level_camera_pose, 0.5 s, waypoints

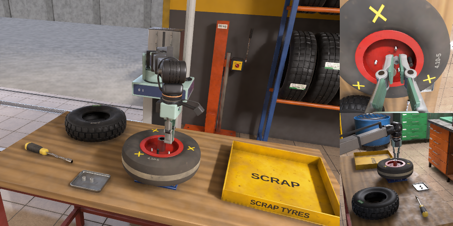R 21 420 779, 0 100 0, -32 0 -95, 9. Base. Camera 586, 2 39 92, 100 -5 0
R505605445500600500468500405009 B500500500

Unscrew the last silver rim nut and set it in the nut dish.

R463601436500600500473500404000
